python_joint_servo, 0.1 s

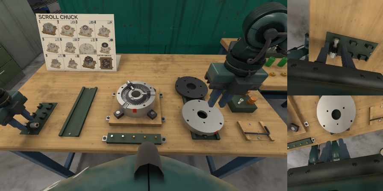R joints 102 56 -89 125 -78 96 -110, 358 -206 1040, 0 0 -100, -2 -100 0, 20. L joints 59 89 -73 108 -95 77 110, 357 460 899, 1 0 -100, 100 1 1, 33. Torso joints 404. Base. Head 2 47. Camera 109 2 1331, 68 2 -73, 3 -100 0
right.servo_j([1.772, 0.986, -1.548, 2.179, -1.367, 1.669, -1.916])
right.gripper.move(0.020)
left.servo_j([1.038, 1.557, -1.266, 1.888, -1.650, 1.350, 1.915])
left.gripper.move(0.033)
torso.move(0.404)
base.move(0.000, 0.000, 0.000)
head.move(0.028, 0.820)

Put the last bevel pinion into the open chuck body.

left.servo_j([1.025, 1.552, -1.276, 1.883, -1.660, 1.328, 1.917])
